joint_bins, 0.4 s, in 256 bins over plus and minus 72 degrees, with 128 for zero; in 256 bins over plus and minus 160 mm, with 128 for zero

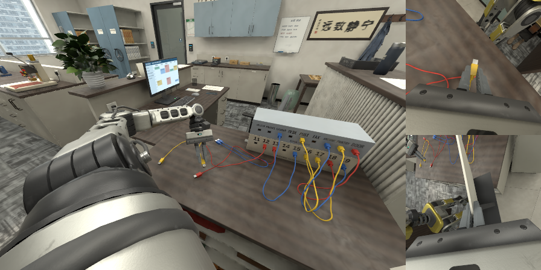R joints 130 66 -121 81 -42 88 -35, 452 -323 328, 4 58 -82, 77 -54 -35, 4. L joints 11 76 -17 85 113 -98 -110, 322 406 90, -23 -60 -77, -94 35 1, 14. Torso joints 462. Base. Head 55 35. Camera 91 72 502, 47 67 -57, 82 -57 0

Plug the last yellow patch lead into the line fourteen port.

128 128 128 128 128 128 128 0 122 128 133 148 128 166 181 0 128 128 128 128 128 128
